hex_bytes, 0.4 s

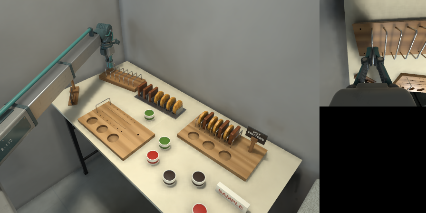R -310 767 1293, 0 100 0, 86 0 -51, 3. Base. Camera 1636, 0 65 76, 100 0 0

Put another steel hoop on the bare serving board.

5E6995569800803867FFF800800800
